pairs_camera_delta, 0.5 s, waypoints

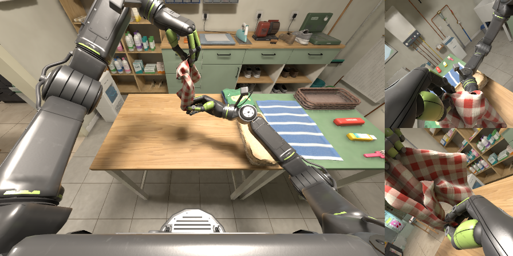R -14 -77 502, -93 30 -19, -35 -72 60, 0, tips 16 52 119, 22 60 126, 4 55 124, -12 53 122, -27 55 109. L -13 -211 407, 25 66 70, -94 -2 35, 0, tips 16 -51 120, 26 -57 126, 4 -55 125, -12 -51 122, -27 -53 109. Base. Head 0 50. Camera 572, 0 -64 -77

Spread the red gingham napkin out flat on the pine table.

R: position x=+37 y=-20 z=-15 rotation rx=+5.4 ry=+6.1 rz=-4.4 thumb thumb_x=+3 thumb_y=+19 thumb_z=-11 index index_x=-2 index_y=-21 index_z=-8 middle middle_x=+0 middle_y=-8 middle_z=-3 ring ring_x=+0 ring_y=+0 ring_z=+0 little little_x=+0 little_y=+0 little_z=+0 | L: position x=-11 y=+2 z=+2 rotation rx=-0.1 ry=-2.7 rz=-3.1 thumb thumb_x=+3 thumb_y=-20 thumb_z=-12 index index_x=-6 index_y=+19 index_z=-8 middle middle_x=+1 middle_y=+8 middle_z=-4 ring ring_x=+0 ring_y=+0 ring_z=+0 little little_x=+0 little_y=+0 little_z=+0 | base forward=+0 left=+0 turn_left=+0.0
